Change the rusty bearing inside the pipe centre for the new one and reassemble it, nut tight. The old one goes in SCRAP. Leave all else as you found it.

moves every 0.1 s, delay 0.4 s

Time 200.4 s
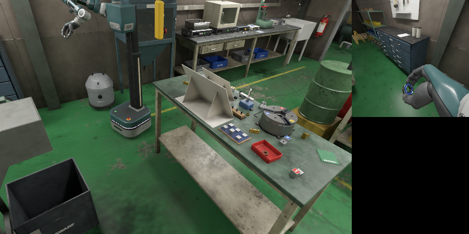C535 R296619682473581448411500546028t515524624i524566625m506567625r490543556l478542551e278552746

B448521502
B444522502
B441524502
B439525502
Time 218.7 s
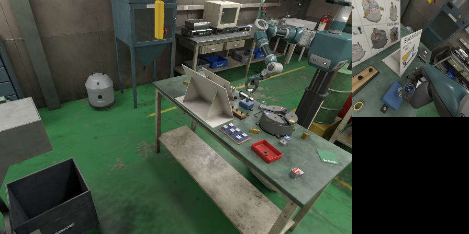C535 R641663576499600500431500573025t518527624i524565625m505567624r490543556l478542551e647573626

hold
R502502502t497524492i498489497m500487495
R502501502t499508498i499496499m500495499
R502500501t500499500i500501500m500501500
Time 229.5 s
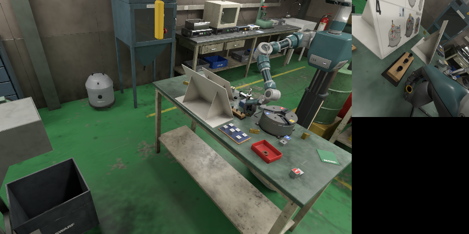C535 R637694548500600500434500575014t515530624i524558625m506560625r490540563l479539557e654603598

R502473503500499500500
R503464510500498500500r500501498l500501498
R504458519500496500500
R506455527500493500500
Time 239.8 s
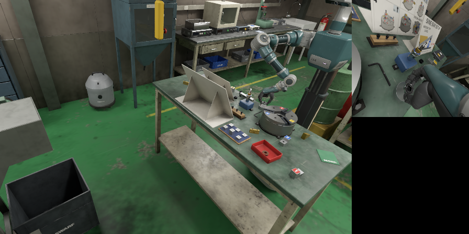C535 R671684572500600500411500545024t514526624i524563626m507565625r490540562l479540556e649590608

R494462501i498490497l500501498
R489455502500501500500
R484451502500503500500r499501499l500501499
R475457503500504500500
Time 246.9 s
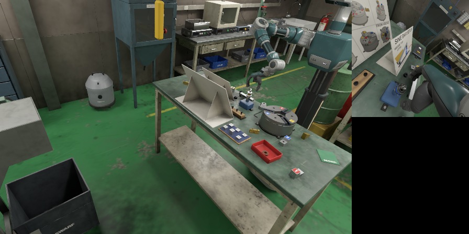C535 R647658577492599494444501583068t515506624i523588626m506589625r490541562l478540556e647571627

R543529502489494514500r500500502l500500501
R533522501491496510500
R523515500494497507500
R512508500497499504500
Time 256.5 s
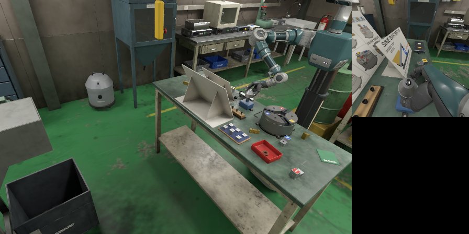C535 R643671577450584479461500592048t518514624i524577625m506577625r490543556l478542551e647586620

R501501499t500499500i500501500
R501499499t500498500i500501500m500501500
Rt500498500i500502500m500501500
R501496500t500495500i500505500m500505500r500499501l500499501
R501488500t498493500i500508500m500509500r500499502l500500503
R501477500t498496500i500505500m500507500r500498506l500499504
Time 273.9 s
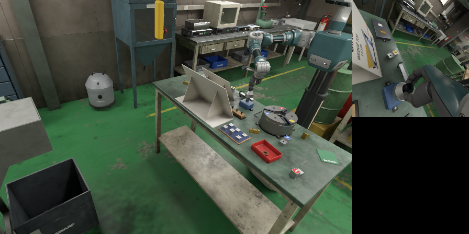C535 R642660577501600501547499588020t516528624i524563625m506564625r490541557l478541551e646588627

R502499499500560500500
R502499499500560500500
R502499499501561501500
R502499499501561501500
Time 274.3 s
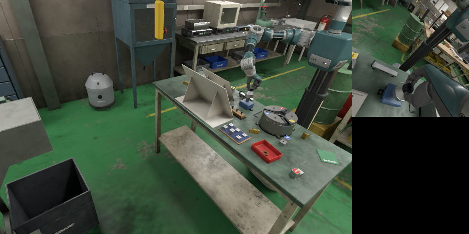C535 R642660577500600500598500518020t515529624i524563625m506564625r490543556l478542550e647584638

R502499499500557500500
R501499499500553500500
R501499499500545501500
R501499498499527501500
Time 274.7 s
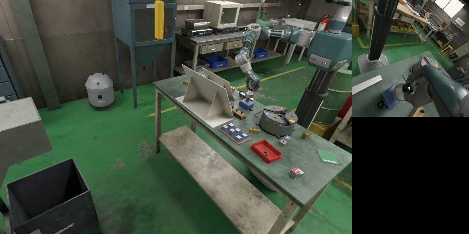C535 R642660577500600501569501427020t515528624i524563625m506564625r490543556l478542550e652584659

hold
hold
R501499499500500500500t503513497
Rt501506499i499497499m500498499
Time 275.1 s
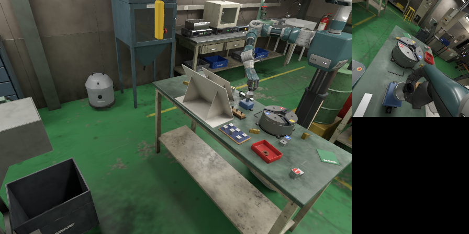C535 R642660577500600500524500403020t514528624i524563625m506564625r490543556l478542550e658582670

R501499499500499500500t499500500i500501500m500501500
R501499499500496500500t499499500
R501499499500489500500t500499500i500502500m500502500
R501500500501471500500t500499500i500502500m500503500
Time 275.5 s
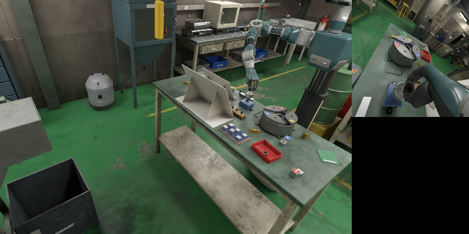C535 R642660576500600499523499403021t515527624i524563625m506564625r490543556l478542550e658582671

R501500500500453500500t500497500i500503500m500504500
R502500499499443500500i500505500m500504500r500499502l500499501
R502500499499440500500r500498506l501498505
R502499499500439500500r500499504l501497505
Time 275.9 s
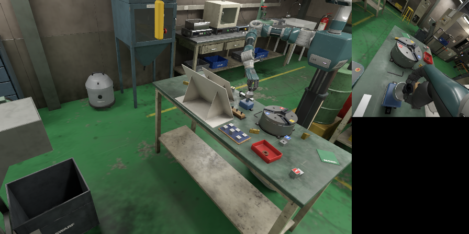C535 R642660577500600500542500409025t514526624i524565625m506566625r490543556l478542550e657583668

R502499500500439500500i499501500l501499505
R502499500501439500500t501500500r500498504l500500503e489499450
R501500500501439500500l500500503
R501499500501439500500e495491459
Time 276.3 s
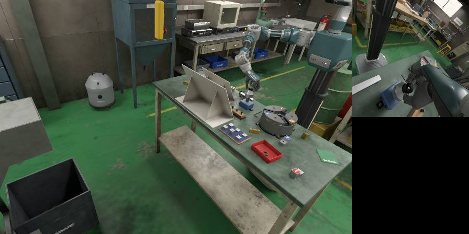C535 R642660576500600499596500472032t514523624i524570625m506570625r490541560l479540555e649587649

R501499501500439500500r500500502
R501499500500439501500l501500501
R501499500500439501500r500501501
R501499500500439501500r500501501
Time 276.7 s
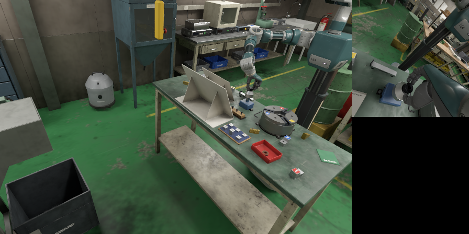C535 R642660576501600499582500557032t515523624i523570625m506570625r490539564l478539558e646585631

R500499500500439500500e501482498
R501500500500440500500
R502500499500440500500
R502500500500440500500e502490525
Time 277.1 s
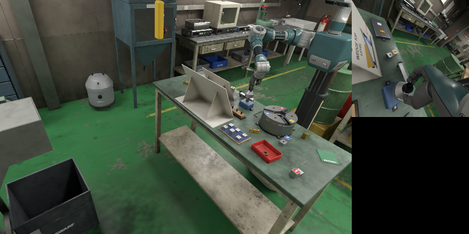C535 R642660576500600500507500600032t515523624i523570625m506570625r490540566l479539559e647581624

R501499500499440500500
R501499500499440500500e507494544
R502499499499439500500e511503557
R502500499499439499500e517511567
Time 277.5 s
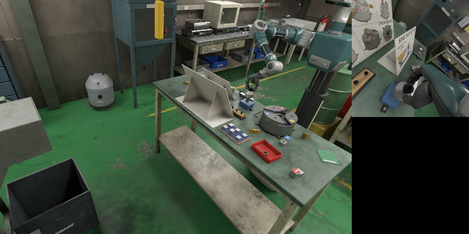C535 R642660576500600500427500568032t515523624i523570625m506570625r490540566l479539559e647574630

R501500500499440500500
R500499500499443500500
R501499499499446500500
R500499499498461500500
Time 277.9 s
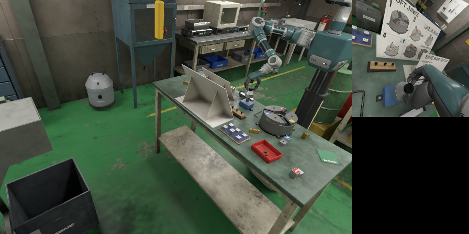C535 R642660576501600501403501475032t515523624i523570625m506570625r490540566l479539559e651574652

R499499499498482500500
hold
hold
Rt500501500
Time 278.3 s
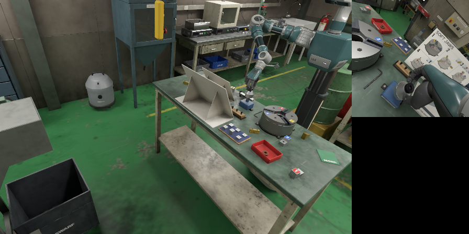C535 R642660577500600501437500422033t515523624i523570625m506570625r490540566l479539559e658572668

Rt500505500i500496500m500496500
Rt500505500
Rt500505500i500496500m500496500e501505502
R501500499500501500500t500499500i500496500m500496500
R501500500500504500500i500496500m500496500e501508503
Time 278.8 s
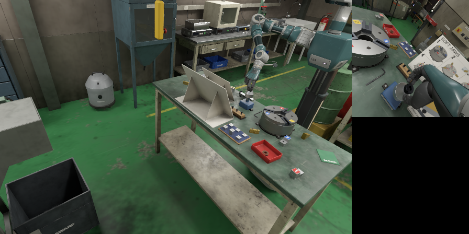C535 R642660576500600500440500420032t515524624i523570625m506570625r490540566l479539559e658572669

R501500500500510500500i500495500m500501500e501514504
R502500500501527500500t500501500i500495500e497527499
R502500500501545500500t500505499i500499499m500498499
R501500500501555501500t501511498i499497499m500494499r500500498l500500498
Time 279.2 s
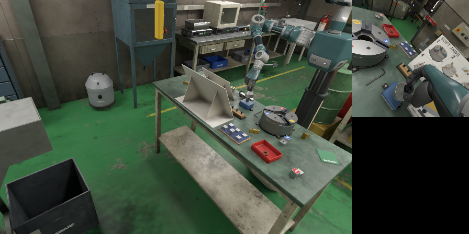C535 R642660576500600500439500421024t515526625i523565625m506565625r490540566l479539559e658574670

R500500500501559501500t501515496i498494497m500491497r500500497
R501500500501561501500i499493498r500500497l501500497e478506443
R501499500502561501500t501514496i499493498m499492497r500500497
R501499501502561501500r500500497l501500498e488504448
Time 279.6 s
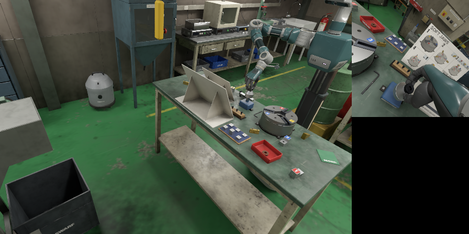C535 R642660576501600499406500467022t515528624i524563625m506565625r490540566l479539559e654583662

R502499501502561500500r500500497l500500498
R502499501501561500500r500500497l500500498
R502499501501561500500
R502499501501561501500m500491497r500501497l500501498
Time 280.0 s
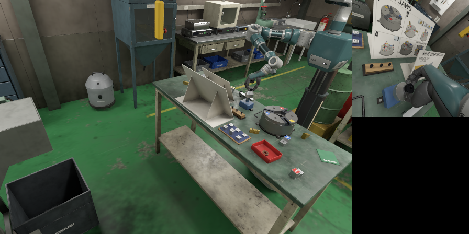C535 R642660576500600499409500542020t515529624i524562625m506565625r490540562l479539556e647586639

R503499500501561501500e497470478
R503499500501560500500
R502499499500561501500t498514496m500493497r499501499l500501499e499484499
R502499499500561500500
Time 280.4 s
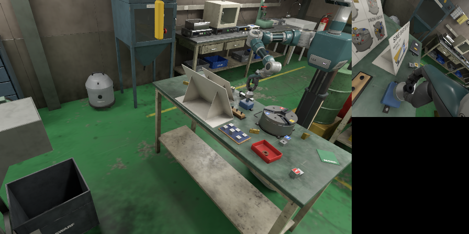C535 R641660576500600500488500599020t516529624i524563625m506565625r491540559l479540553e647593629

R502499499500561500500
R502499499500561500500m500492497r500501499l500501499
R502499499500561501500
R502499499500561501500
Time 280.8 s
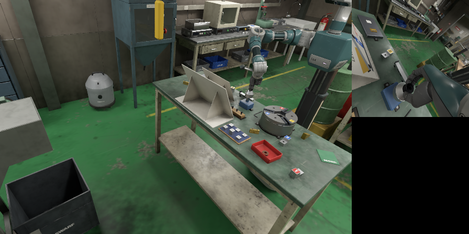C535 R641660577500600501561500580020t517529624i524563625m506564625r490541557l479541552e646585628

R502500498500560501500
R501500498500560501500t498512497i499495498r500501500
R501499498500560501500t498510498i499496499m499494498
R501499499500557501500t498512497i499495499m499493498
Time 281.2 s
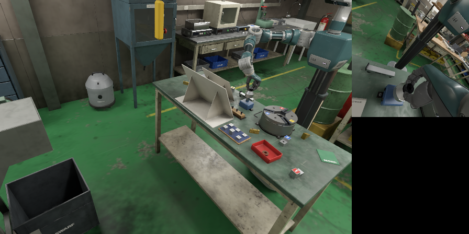C535 R642660577500600501600500503020t516529624i524562625m507564625r490542556l478542551e648587644

R500500499500552501500t498510497i499497499m499494498
R500499498499542501500
R500499498499523501500t500510497m500493497
R500499498499508500500t500512497i499496499
